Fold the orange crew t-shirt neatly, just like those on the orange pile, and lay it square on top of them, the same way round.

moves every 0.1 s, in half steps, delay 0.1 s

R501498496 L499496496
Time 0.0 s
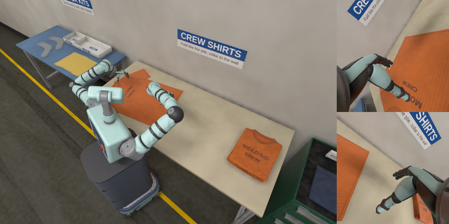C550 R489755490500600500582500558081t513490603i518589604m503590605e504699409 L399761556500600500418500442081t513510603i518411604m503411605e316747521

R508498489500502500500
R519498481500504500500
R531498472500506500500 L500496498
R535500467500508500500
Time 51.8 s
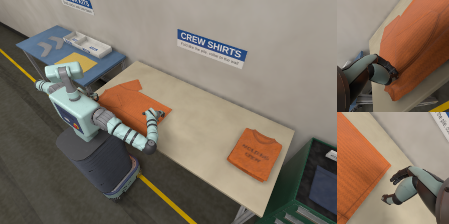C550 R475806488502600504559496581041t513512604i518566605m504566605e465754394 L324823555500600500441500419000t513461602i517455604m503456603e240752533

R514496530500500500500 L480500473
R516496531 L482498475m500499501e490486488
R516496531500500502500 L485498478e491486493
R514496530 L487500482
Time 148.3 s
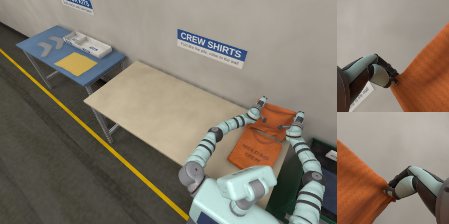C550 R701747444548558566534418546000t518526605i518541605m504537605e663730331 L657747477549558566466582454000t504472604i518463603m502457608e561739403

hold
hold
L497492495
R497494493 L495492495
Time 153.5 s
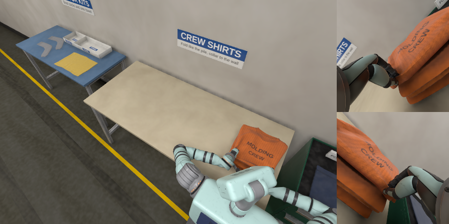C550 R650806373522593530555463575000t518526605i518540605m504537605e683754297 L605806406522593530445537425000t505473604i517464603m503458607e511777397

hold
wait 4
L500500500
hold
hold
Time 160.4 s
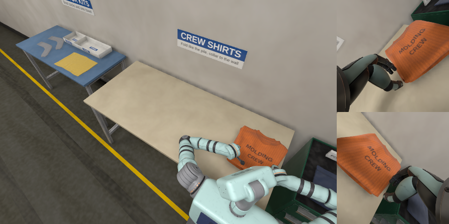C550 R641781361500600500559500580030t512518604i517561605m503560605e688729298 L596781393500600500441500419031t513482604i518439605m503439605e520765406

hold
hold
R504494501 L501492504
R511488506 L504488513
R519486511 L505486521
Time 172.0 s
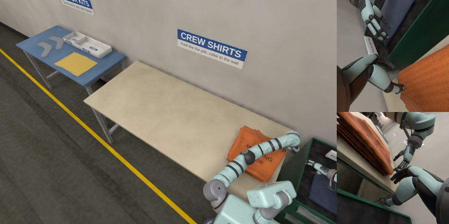C550 R719804379491592539446463576050t512508604i517571605m503570605e720795279 L695800411490591541409474534050t513490604i518428605m503427605e611773383

L502526500507500505500
L500526502507500505500
L498526500506500503500
L496522499504500503500
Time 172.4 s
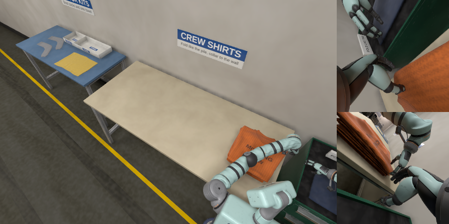C550 R719804379491592539446463576050t512508604i517571605m503570605e720795279 L696806412486588546411469533052t513493604i518429605m503428605e614773380

L496518501504500503500
L494512499
L494506497
L494500499500500500500
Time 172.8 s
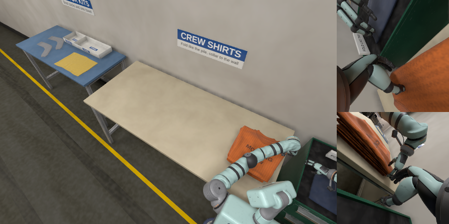C550 R719804379491592539446463576050t512508604i517571605m503570605e720795279 L696811412484587547411467532052t513493604i518429605m503428605e614775379

hold
L494496497
hold
L494496497
hold
L493496495
hold
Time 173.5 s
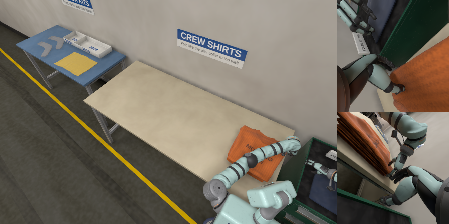C550 R719804379491592539446463576050t512508604i517571605m503570605e720795279 L696811412484587547411467532052t513493604i518429605m503428605e614775379

hold
L494496499
hold
L494498497t500495500i500505500m500505500
L491500495
Lt500495500i500505500m500505500
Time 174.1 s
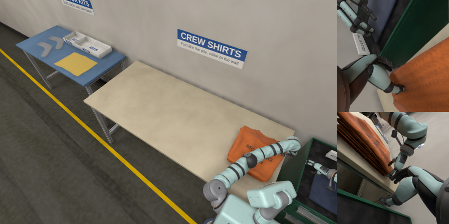C550 R719804379491592539446463576050t512508604i517571605m503570605e720795279 L696811412484587547411467532050t513492604i518430605m503429605e614776379

Lt500496500i500505500m500505500
Lt500496500i500505500m500505500
L494498497t500496500i500505500m500505500
Lt501496500i500505500m500505500
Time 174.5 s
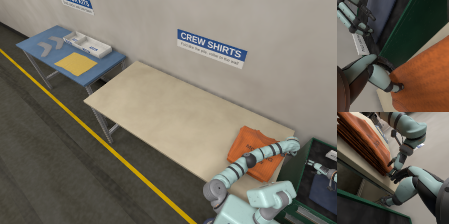C550 R719804379491592539446463576050t512508604i517571605m503570605e720795279 L695811412484587547411466532039t512488604i518436605m503436605e614777380

L492498499t501496500i500505500m500505500
Lt501495500i500505500m500505500
Li500505500m500505500
Lt501495500i500506500m500505500
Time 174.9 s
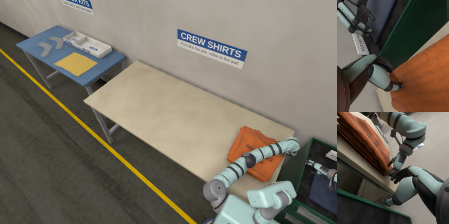C550 R719804379491592539446463576050t512508604i517571605m503570605e720795279 L695811412484587548411466532030t512485605i518443605m503441605e613777381

Lt501494500i500506500m500505500
Lt501494500i500506500m500505500
L494498499t500493500i500506500m500505500
Lt500493500i500506500m500505500
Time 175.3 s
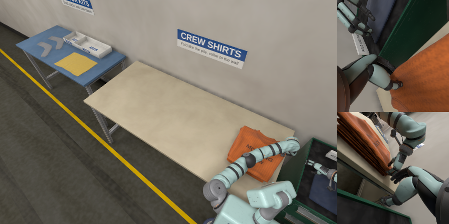C550 R719804379491592539446463576050t512508604i517571605m503570605e720795280 L695811412484587548411466532021t512482605i518449606m503447605e613777381

Lt501492500i500506500m500505500
Lt501491499i500507499m500505500
Lt501490499i500507498m500506500
Lt501495499i500506498m500506500
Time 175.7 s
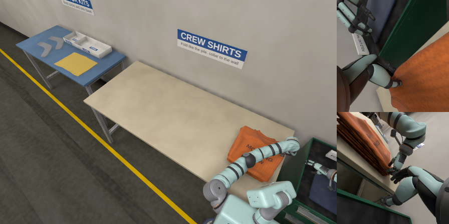C550 R719804379491592539446463576050t512508604i517571605m503570605e720795280 L695811412484587548411466532011t512478606i518456606m503453606e613777381

Lt501497499m500506499
Lt501495499i499502500
Lt502483496i499505498m501504498
Lt504472490i498512494m501507496
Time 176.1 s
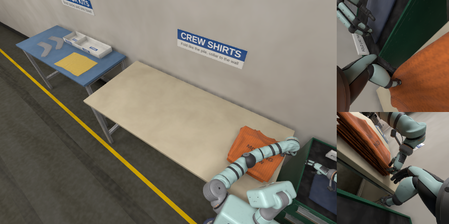C550 R719804379491592539446463576050t512508604i517571605m503570605e720795280 L695811412484587548411466532005t511476605i518460605m503458606e613777381

Lt505464484i497518490m501511494
L494496499
L492490499498500500500
L492482499496500497500t505467483i497519489m501512493
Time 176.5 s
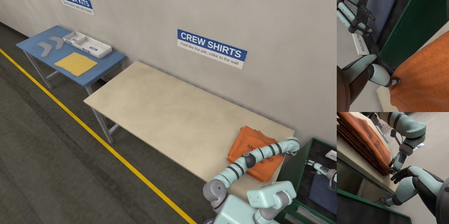C550 R719804379491592539446463576050t512508604i517571605m503570605e720795280 L695811412484587548411466532000t512472605i518460605m504458606e613777381

L490474497496498497500t505467483m501513493
L488470496496498497500
L488468496494498497500i497520489
L488466496494498497500
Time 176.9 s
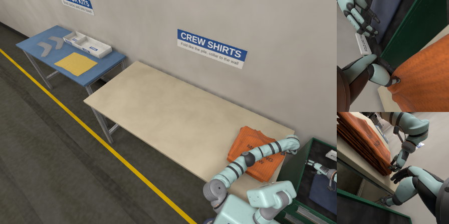C550 R719804379491592539446463576050t512508604i517571605m503570605e720795280 L694807411485588545411469532000t512471605i518460605m503458606e612776382

L488466496494498497500
L488468496494498497500t505466483
L490470497494498497500
L490470498494498497500
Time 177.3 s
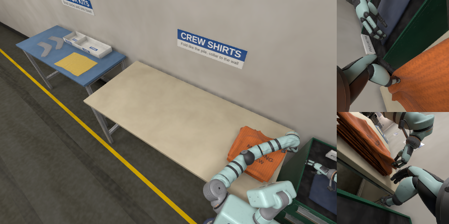C550 R719804379491592539446463576050t512508604i517571605m503570605e720795279 L692800411486590541409472532000t512471605i518460605m503458606e611774384

L490474497496498497500
L492480497498500498500
L492490497498500498500
L494496497
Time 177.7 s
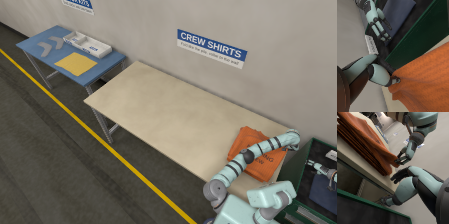C550 R719804379491592539446463576050t512508604i517571605m503570605e720795279 L691795411488592538409475532000t512471605i518460605m503458606e610772385

hold
hold
hold
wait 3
L494494499
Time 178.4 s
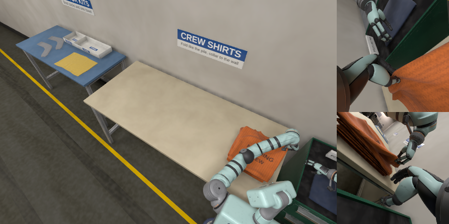C550 R719804379491592539446463576050t512508604i517571605m503570605e720795279 L691795411488592538408475532000t511471605i518460605m503458606e610772385

R493492503 L486486498500498498500
R489488508500498498500 L479476495501494496500
R486484514500496498500 L470468495501492496500
R483482518500496498500 L466464497501490496500
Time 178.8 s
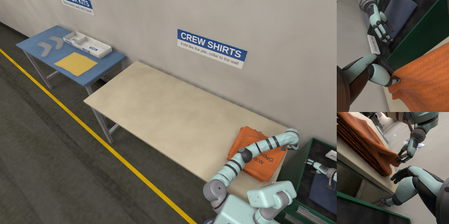C550 R718803381491592539445463575050t512508604i517571605m503570605e719795281 L689792410489592538407477529000t511471605i518460605m503458606e608773387

R481482519500496498500 L462460496499488494500
R479482521501494496500 L456456495499486494500
R478482523501494496500 L450456496499484494500
R476484525501494496500 L448456496499484492500
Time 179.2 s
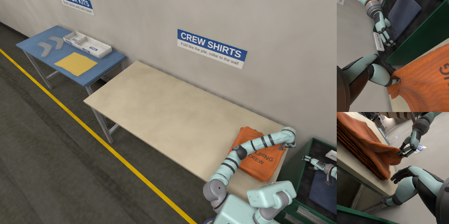C550 R714799386492592538441464573050t512508604i517571605m503570605e719793286 L680783409490592537404481520000t511471605i518460605m503458606e602774392

R473488528503494496500 L444458495499482492500
R473490528503494496500 L440462497499482492500
R475494529503494496500 L436466498497482491500
R473494530503492494500 L433468500497480493500
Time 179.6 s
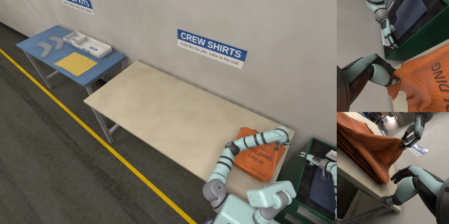C550 R709798392492592539437465569050t512508604i517571605m503570605e717791293 L668775409492593536401488507000t511471605i518460605m503458606e592774399

R473496528503494494500 L435472500497480493500
R476496527503494496500 L435474500497482493500
R478496525503494496500 L437476501497484493500
R478496525503494496500 L441480501497484493500
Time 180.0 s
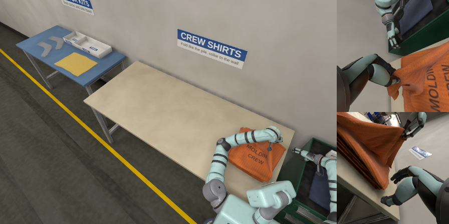C550 R704798399493591540432466565050t512508604i517571605m503570605e714790300 L654770409492594533400494493000t511471605i518460605m503458606e580772405

R479498521503496496500 L447484500497484493500
R481496517503496496500 L451486501497486495500
R486496514 L460490500498490498500
R488496510500498498500 L468492499498492498500
